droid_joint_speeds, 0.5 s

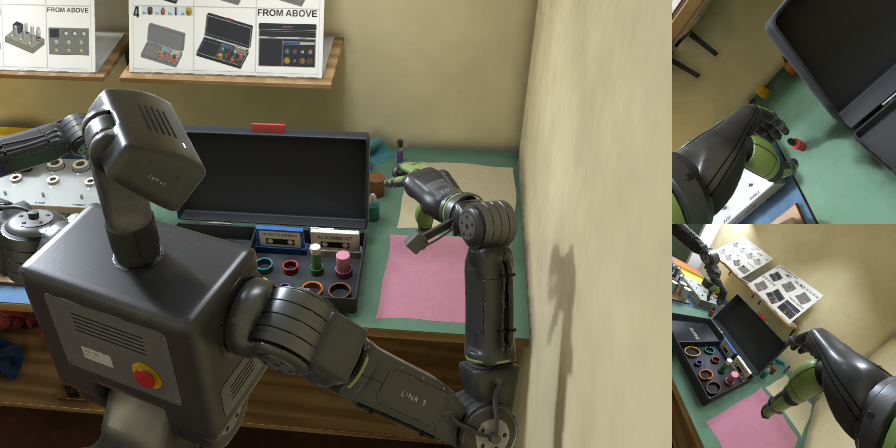R joints 21 48 23 126 98 -81 -14, 391 -245 1112, 34 43 -83, 51 66 55, 96, tips 15 -12 123, 21 106 124, 4 106 125, -13 107 122, -28 104 102. L joints 78 83 -83 112 62 -56 44, 467 407 927, -1 -1 -100, -99 -12 1, 41, tips 15 -19 124, 21 -75 125, 4 -75 125, -13 -76 122, -28 -77 109. Torso joints 401. Base. Camera -602 -618 1953, 69 35 -63, 43 -90 -4

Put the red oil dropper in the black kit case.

[0.00, 0.00, 0.00, 0.00, 0.00, 0.00, 0.00, 0.00, 0.000, 0.000, 0.000, 0.000, 0.000, 0.000, 0.000, 0.000, 0.000, 0.000, 0.000, 0.000, 0.000, 0.000, 0.000, -0.05, -0.11, -0.02, -0.23, 0.02, 0.11, -0.10, 0.58, 0.000, 0.000, 0.000, 0.000, 0.000, 0.000, 0.000, 0.000, 0.000, 0.000, 0.000, 0.000, 0.000, 0.000, 0.000, 0.000, 0.000, 0.000, 0.000]
